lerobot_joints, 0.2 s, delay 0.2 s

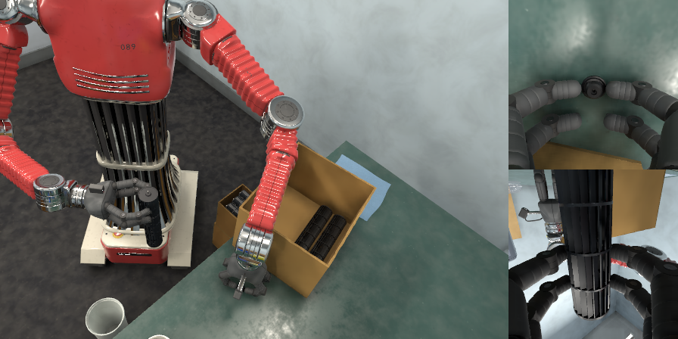R joints 37 18 -52 95 110 -35 -161, 477 149 153, 8 100 0, -100 8 0, 37, tips 18 -31 146, 18 23 146, -18 23 146, -18 -30 146. L joints 75 45 -83 63 -99 78 -92, 611 403 -2, -1 0 -100, -34 -94 0, 21, tips 18 19 131, 18 -19 130, -18 -19 130, -18 19 130. Torso joints 383. Camera 991 291 959, -62 12 -77, 3 99 14
{"right_j1.pos": 36.8, "right_j2.pos": 18.1, "right_j3.pos": -51.7, "right_j4.pos": 94.9, "right_j5.pos": 110.0, "right_j6.pos": -35.1, "right_j7.pos": -160.7, "right_grip.pos": 30, "right_thumb_x.pos": 18.4, "right_thumb_y.pos": -30.6, "right_thumb_z.pos": 146.1, "right_index_x.pos": 18.4, "right_index_y.pos": 22.7, "right_index_z.pos": 146.0, "right_middle_x.pos": -18.4, "right_middle_y.pos": 23.2, "right_middle_z.pos": 145.6, "right_ring_x.pos": -18.4, "right_ring_y.pos": -30.1, "right_ring_z.pos": 145.9, "left_j1.pos": 75.4, "left_j2.pos": 44.9, "left_j3.pos": -83.1, "left_j4.pos": 62.6, "left_j5.pos": -99.3, "left_j6.pos": 77.6, "left_j7.pos": -92.2, "left_grip.pos": 17, "left_thumb_x.pos": 18.4, "left_thumb_y.pos": 18.6, "left_thumb_z.pos": 130.7, "left_index_x.pos": 18.4, "left_index_y.pos": -18.9, "left_index_z.pos": 130.4, "left_middle_x.pos": -18.4, "left_middle_y.pos": -18.9, "left_middle_z.pos": 130.4, "left_ring_x.pos": -18.4, "left_ring_y.pos": 18.7, "left_ring_z.pos": 130.3, "t1.pos": 383.1}

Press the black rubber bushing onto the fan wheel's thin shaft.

{"right_j1.pos": 36.9, "right_j2.pos": 18.1, "right_j3.pos": -51.7, "right_j4.pos": 94.9, "right_j5.pos": 110.0, "right_j6.pos": -35.1, "right_j7.pos": -160.7, "right_grip.pos": 18, "right_thumb_x.pos": 18.4, "right_thumb_y.pos": 1.6, "right_thumb_z.pos": 133.5, "right_index_x.pos": 18.4, "right_index_y.pos": -17.2, "right_index_z.pos": 124.3, "right_middle_x.pos": -18.4, "right_middle_y.pos": -16.7, "right_middle_z.pos": 124.0, "right_ring_x.pos": -18.4, "right_ring_y.pos": 11.9, "right_ring_z.pos": 127.0, "left_j1.pos": 75.3, "left_j2.pos": 44.9, "left_j3.pos": -83.1, "left_j4.pos": 62.4, "left_j5.pos": -99.3, "left_j6.pos": 77.6, "left_j7.pos": -92.3, "left_grip.pos": 12, "left_thumb_x.pos": 18.4, "left_thumb_y.pos": 16.8, "left_thumb_z.pos": 130.8, "left_index_x.pos": 18.4, "left_index_y.pos": -16.2, "left_index_z.pos": 131.5, "left_middle_x.pos": -18.4, "left_middle_y.pos": -10.9, "left_middle_z.pos": 130.4, "left_ring_x.pos": -18.4, "left_ring_y.pos": 10.6, "left_ring_z.pos": 130.4, "t1.pos": 383.1}
